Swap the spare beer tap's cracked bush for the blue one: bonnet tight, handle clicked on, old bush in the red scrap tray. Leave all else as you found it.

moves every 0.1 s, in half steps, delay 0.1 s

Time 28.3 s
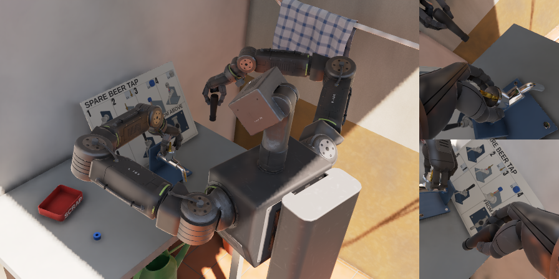C537 R522725608500600500403500524020t514522604i521556605m505555605r492535547l482535543e616679581 L486750569498600500424498436041t513488605i520434605m505434605r491466555l482467549e442698487

L504498496500546496500
hold
R500498496t501512497i498495499 L501498497
Rt501511497m500495498
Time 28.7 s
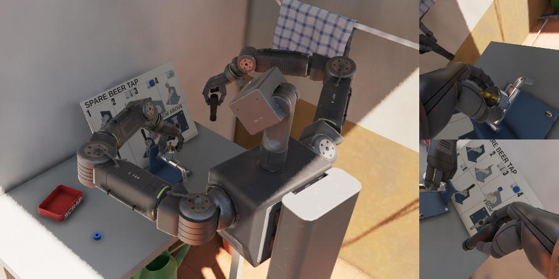C537 R522725608500600500403500524020t514523604i521556606m505555605r492536547l482535543e616679581 L486750569500600500412500452041t513488605i520434605m505434605r491466556l482467549e443702489

Lt500499500i500501500m500501500l501501501
Rt501510498m500495499 L501498497500498500500t500495500i500505500m500505500
L501498497500496500500
L501498497500494500500t500495500i500505500m500505500
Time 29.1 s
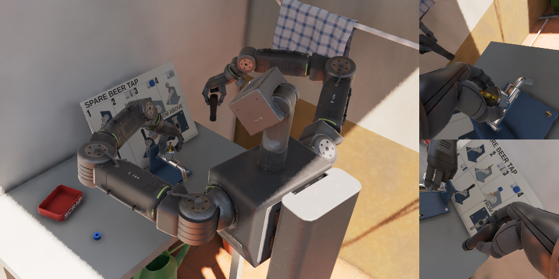C537 R522725608500600500403500524021t514522605i521556606m505556606r492536547l482535543e616679581 L486750569500600500413500451035t513485605i520438605m505438605r491467556l482468550e443702489

L501500497500492500500t499500500i499500500m500505500
Rt500508498i499496499m500496499 L501500497500478500500t500494499i499503499m500502499
Rt500507498r500500501 L498500496500454500500t501486497i499506498m500504498r500500498l500500498e488472477
Rm500497499l500500501 L498498496500426500500t502482496i499508498m500505498
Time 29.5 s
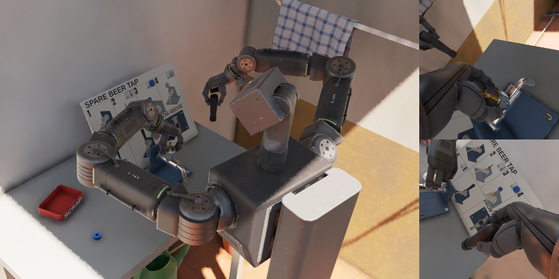C537 R522726608500600500403500524021t514522605i520556606m505556606r492536547l482535543e616679581 L486750569500600499419499441033t512485605i520439605m505439605r491467555l482468550e442700488

Rt499506499r500500502 L498498496501402502500t503485497i499506499r500500497l501500498
Rt499508498m500496498 L501498497502388499500t503484497i499509499m500507499l501500498
Rt500509498i499495499m500495498 L501498497502382499500t503483496i499510498m500508498r500500498
L501498497502380499500t503481495i499511498m500509497r500500498l500500498
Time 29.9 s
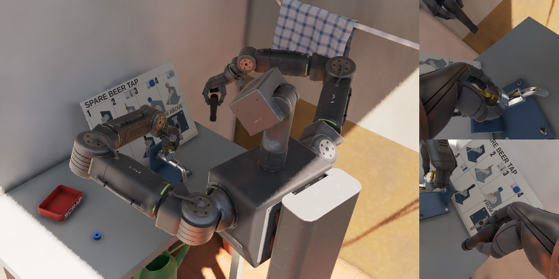C537 R522725607500600500403500524021t513522605i520556606m505555606r492536549l482535544e616679581 L486750569499600499467499406032t512483604i520439605m505439605r491467552l483467547e443686484

Rt501510498r500500499 L501498497502374499500r500500498l500500498
Rl500500499 L501498497503366501500r500500498
L501496497503360501500r500500498l500499498e558484571
Rt500509498 L501498497501358502500e589458583
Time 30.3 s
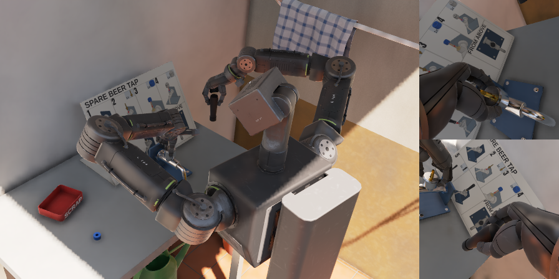C537 R522725607500600500403500524021t514522605i520556606m505555606r492536548l481535543e616679581 L486750569501600499540499409031t512483604i520439605m505440605r492467550l482467545e449681492

Rt500508498m500496499 L501498497501356502500e625430589
Rt500507498i500496499l501500501 L499498498499356503500m500508498r500499498l500499499e639434585
L499496498499356503500e640456578
Rr500500501 L498498496497364504500e638472565
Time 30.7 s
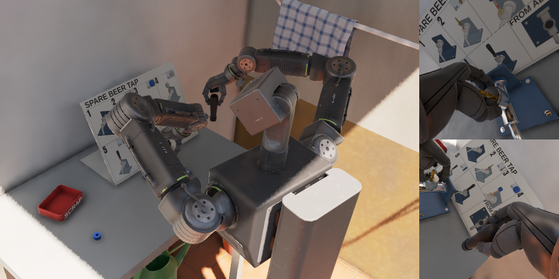C537 R522725607500600500403500524021t513522604i521556606m505555606r492536548l482535544e616679581 L486750569501600500595499468031t511484604i520440605m505440605r492466548l482466543e470671505

Rt501508498i499496499m500496498 L501496497499402503500t505480495r500499499l500499499e606484545
Rt501509498
Rt501510498i499495499m500495498r500500499 L501496497500480500500
Rt501511497l500500499
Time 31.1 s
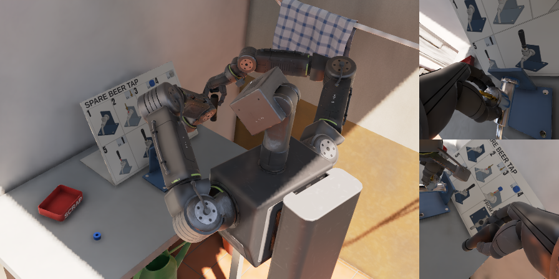C537 R522725608500600500403500524021t514522604i521556606m505555605r492536549l482535544e616679581 L486750569500600500599500510032t511485604i520440605m505441605r492465547l482465542e483668510

Rt501512497i499494498m500494498 Lt506479495r500499500
Rr500500499
L501498497500500500500
hold
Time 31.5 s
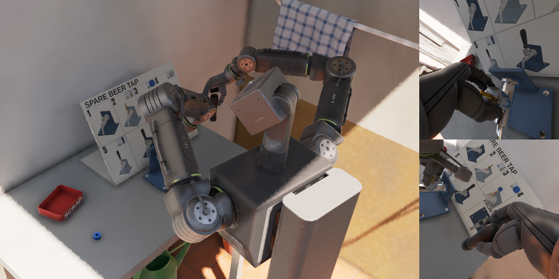C537 R522725608500600500403500524020t514522604i521556605m505555605r492536548l482535543e616679581 L486750569500600500599500511032t512485604i520440605m505441605r492465547l482465542e483668511

hold
hold
Rt501512497 L499498498499502498500t503487498i499505499m500504499
Rt501513497 L499498498497508499500t501498500i500501500m500501500
L499498498497530499500t500501500i500499500m500499500e471506492
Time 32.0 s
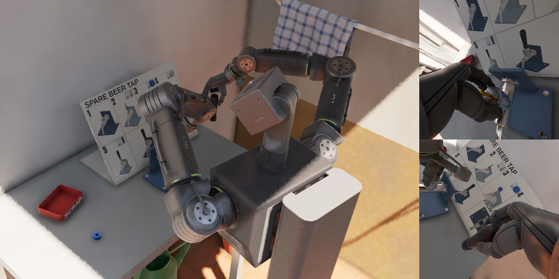C537 R522725608500600500403500524020t514522604i521556605m505555605r492536547l482535543e616679581 L486750569500600501600500509033t512486604i520440605m505440605r492465547l482465542e483668510

L502498499497558499500t500501500i500498500m500498500e441514480
L502500499499592498500t500501500i500498500m500498500e416512462
L501498497502618499500t500502500i500497500m500497500
Rt501511497 L503498496502634499500t500502500i500497500m500497500e393514433
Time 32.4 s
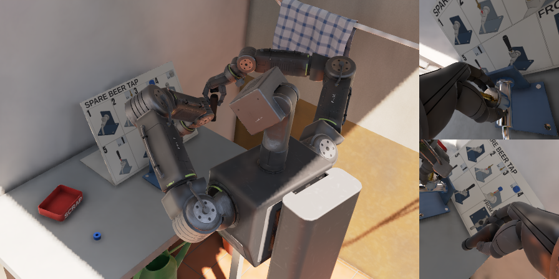C537 R522726608500600500403500524020t514522604i521556605m505555605r492536547l482535543e616679581 L486750569500600500594500465039t512489605i520437605m505438605r492465547l482465542e471669505

L504498496500640500500t500502500e382536425
Ri499495499m500495498 L504498496500642500500t500500499m500498500r500500501l500501501
L500500496502640499500t500499500i500499500r500502503l501502502
L500500496501634497500t500498500r500501505l500501503
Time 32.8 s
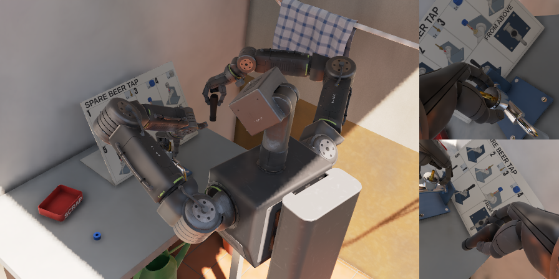C537 R522725608500600500403500524020t514523604i521556606m505555605r492536547l482535543e616679581 L486750569499600499539499408042t512489604i520435605m505435605r492465548l482466543e453674492

Rt500510497 L500498496501628497500r500501503l500501503
L501496497501620497500r500500502l500501505
L501496502504616498500t500499500r500500502e455584478
Rt501512497i499493498m500494498 L501496502504616498500e459628494
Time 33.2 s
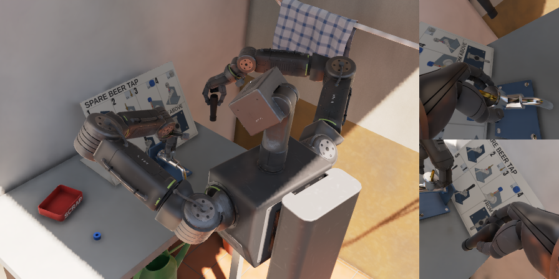C537 R522725607500600500403500524021t514522604i521556606m505555605r492536547l482535543e616679581 L487750569499600498468498405041t512488604i520435605m505435605r492466552l482467549e445681485

L497498499501624497500r500500502
L497500495500624496500r500500502
Rt501513497 L502498495501590493500
hold
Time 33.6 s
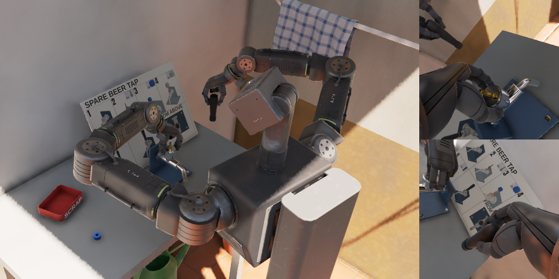C537 R522726608500600500403500524020t514522604i521556605m505555605r492536547l482535543e616679581 L486750569499600500416499446040t512487604i520435605m505434605r492466555l482467549e443700488

L504498496501516497500
Ll501500501
hold
Rt501511497i499495499 Li500501500
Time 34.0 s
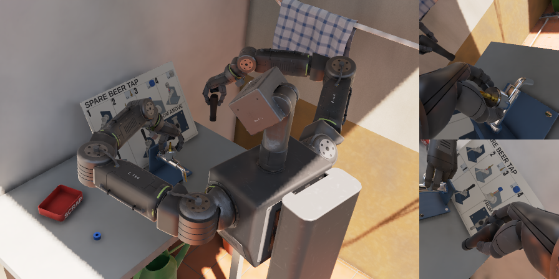C537 R522725607500600500403500524020t514522604i521556605m505555605r492536547l482535543e616679581 L487750569500600500412500452040t512487604i520435605m505434605r492466555l482467550e443702489

Lt500495500i500505500m500505500
L499498498500496500500
Rt500510497m500495498 L499498498500494500500t500495500i500505500m500505500
L499498498500492500500t500498500i500501500m500501500
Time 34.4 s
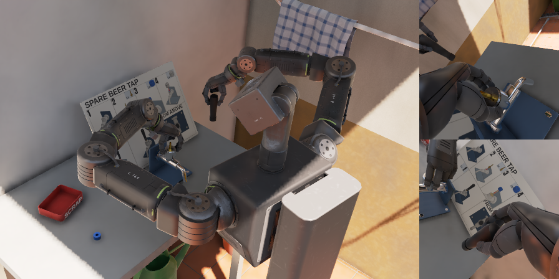C537 R522725608500600500403500524020t514522604i521556606m505555605r492536547l482535543e616679581 L486750569500600500413500451034t513485605i520438605m505438605r492466555l483467550e443702489

L501498497500480500500t501491499i499504499m500504499r500500499l500500499
Rt501512497i498494498m500494498 L499498498500458500500t501483496i499508498m500507497r500500497l500500498e491474482
L499498498500428500500t502480495i499509498m500509497
Rt501513497 L499498498500404500500l501500498
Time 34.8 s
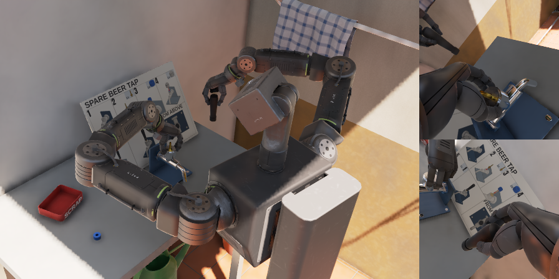C537 R522726608500600500403500524020t514522604i521556605m505555605r492536547l482535543e616679581 L486750569499600499425499433032t512483604i521439605m505439605r492466553l482467549e442698486

L501498497502388499500t503480495i498511498m500509498r500500498l501500498
L500498496502384499500r500500498
L501498497502380499500r500500498l500500498
L501498497502374499500
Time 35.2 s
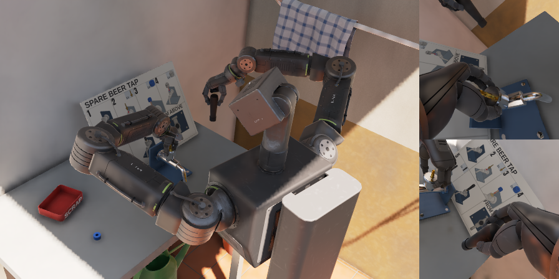C537 R522725608500600500403500524020t514523604i521556605m505555605r492536547l482535543e616679581 L486750569500600499482499402031t512483604i520439605m505439605r492466551l483467546e444684485

L501498497502366499500r500500498l500500498
L499498498503360501500e561482572
L501498497501358502500e584466583
L501498497499356503500t504480495r499499499l500499499e616440589
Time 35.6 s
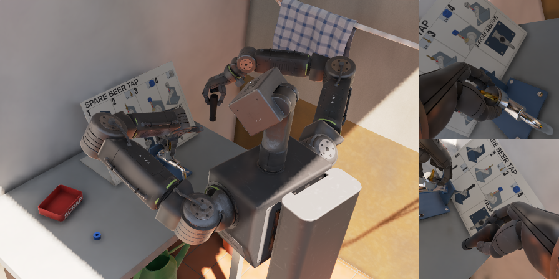C537 R522725607500600500403500524020t514523604i521556605m505555605r492536547l482535543e616679581 L486750569501600500557499418031t512483604i520439605m505440605r492466549l483467545e453679495

L499498498499356503500e633438586
L498498496499356503500e641452579
L500498496499362503500e646464568
L500498496499398503500r500499499l500499499e615478547
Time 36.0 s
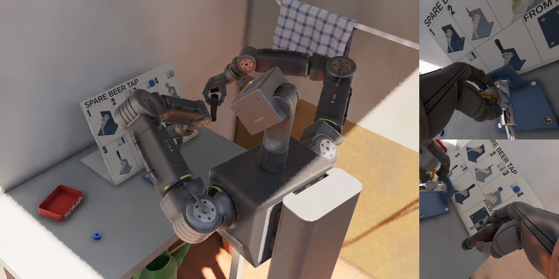C537 R522725608500600500403500524020t514523604i521556605m505555605r492536547l482535543e616679581 L486750569501600500599499486032t512484604i520440605m505441605r491465548l482466544e475670507

hold
L501498497500478500500
hold
hold
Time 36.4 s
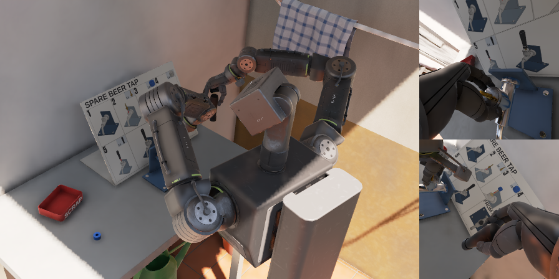C537 R522725607500600500403500524020t514523604i521556605m505555605r492536547l482535543e616679581 L486750569500600501599500511032t512484604i520440605m505440605r492465547l482465543e483668510

hold
L501498497500500500500
hold
hold
hold
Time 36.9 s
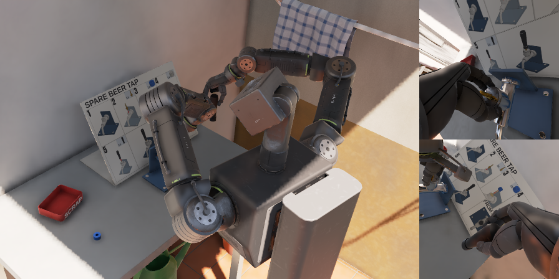C537 R522725608500600500403500524020t514523604i521556605m505555605r492536547l482535543e616679581 L486750569499600501599500511032t511484604i520440605m505440605r492465547l482465543e483668510

L499498498497502499500t504486497i499506498m500505498
L499498498497508499500t501497500i500502500m500501500
L501500497497530499500t500501500i500499500m500499500e469508491
L501500497497556499500t500501500i500498500m500498500e436516479
Rt500512497 L501500497499592498500t500501500i500498500m500498500
